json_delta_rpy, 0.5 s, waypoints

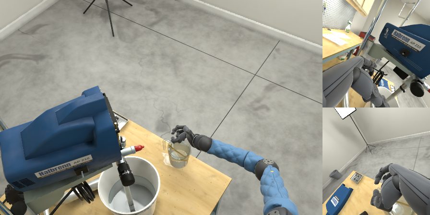R 665 -538 232, 73 44 -51, 37 -90 -25, 5, tips 17 31 108, 25 61 109, 6 44 75, -13 40 67. L 511 58 579, 39 -84 -39, -90 -44 5, 96, tips 17 13 122, 29 -106 123, 6 -107 125, -18 -107 121. Camera 151 213 1649, 37 -49 -79, -82 -57 -3

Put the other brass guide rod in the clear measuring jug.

{"right": {"position": {"x": -24.5, "y": 60.7, "z": 129.6}, "rotation": {"roll": 31.5, "pitch": 16.0, "yaw": 0.7}, "thumb": {"thumb_x": 0.0, "thumb_y": -0.3, "thumb_z": -0.1}, "index": {"index_x": 0.0, "index_y": 0.1, "index_z": 0.0}, "middle": {"middle_x": 0.0, "middle_y": 0.0, "middle_z": 0.1}, "ring": {"ring_x": -0.3, "ring_y": 0.5, "ring_z": -0.6}}, "left": {"position": {"x": 0.1, "y": 0.1, "z": -0.2}, "rotation": {"roll": 0.0, "pitch": 0.0, "yaw": 0.1}}}
